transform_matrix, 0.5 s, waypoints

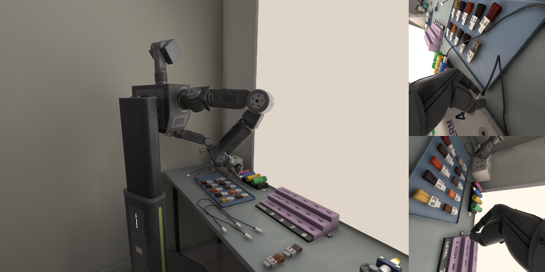R 177 -395 161, 22 -53 -82, 93 37 1, 0, tips 12 33 104, 15 42 105, 6 37 58, -8 34 51, -18 34 46. L 513 -65 56, 48 7 -88, 45 84 31, 4, tips 15 -26 105, 13 -48 106, 6 -38 54, -9 -36 48, -18 -35 43. Base. Camera -735 -809 574, 81 56 -19, 56 -83 -2
right matrix: -0.303 0.928 0.217 0.177 0.762 0.373 -0.529 -0.395 -0.572 0.005 -0.820 0.161; gripper: 0.000; thumb: 0.012 0.033 0.104; index: 0.015 0.042 0.105; middle: 0.006 0.037 0.058; ring: -0.008 0.034 0.051; little: -0.018 0.034 0.046
left matrix: -0.754 0.448 0.480 0.513 0.540 0.839 0.066 -0.065 -0.373 0.309 -0.875 0.056; gripper: 0.004; thumb: 0.015 -0.026 0.105; index: 0.013 -0.048 0.106; middle: 0.006 -0.038 0.054; ring: -0.009 -0.036 0.048; little: -0.018 -0.035 0.043
base: 0.000 0.000 0.000

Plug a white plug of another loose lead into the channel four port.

right matrix: -0.303 0.928 0.218 0.177 0.762 0.373 -0.529 -0.395 -0.572 0.006 -0.820 0.161; thumb: 0.013 0.036 0.103; index: 0.015 0.039 0.104; middle: 0.005 0.037 0.058; ring: -0.008 0.035 0.052; little: -0.017 0.034 0.046
left matrix: -0.755 0.447 0.480 0.513 0.540 0.839 0.066 -0.065 -0.373 0.309 -0.875 0.057; gripper: 0.000; thumb: 0.015 -0.033 0.103; index: 0.014 -0.042 0.104; middle: 0.005 -0.038 0.055; ring: -0.009 -0.035 0.049; little: -0.017 -0.035 0.045
